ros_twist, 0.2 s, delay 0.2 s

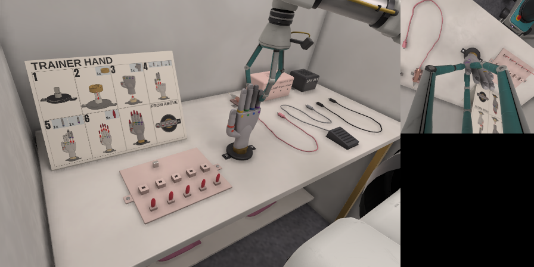R 539 -364 205, 1 3 -100, 2 100 3, 16, tips 0 -13 198, 14 7 199, -13 7 199. Camera 68 182 525, 67 -48 -56, -54 -84 8

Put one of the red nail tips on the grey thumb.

twist: {linear: {x: -0.024, y: 0.054, z: 0.214}, angular: {x: 0.01, y: 0.00, z: -0.19}}
gripper: {position: 0.013}
thumb: {thumb_x: 0.000, thumb_y: -0.007, thumb_z: 0.007}
index: {index_x: -0.015, index_y: 0.000, index_z: 0.000}
middle: {middle_x: 0.013, middle_y: -0.003, middle_z: 0.001}
